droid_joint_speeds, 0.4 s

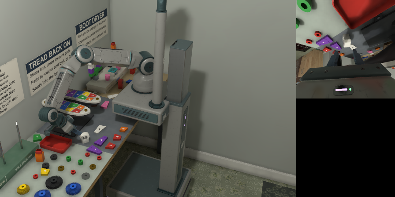R joints -46 69 37 73 -31 92 27, 260 440 110, -22 -62 -76, 89 -45 11, 46. Torso joints 589. Base. Camera -611 1588 1174, 32 -79 -52, -92 -39 3

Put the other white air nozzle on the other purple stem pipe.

[-0.03, 0.09, -0.04, -0.05, -0.02, -0.04, -0.01, 0.58, 0.000, 0.000, 0.000, 0.000]
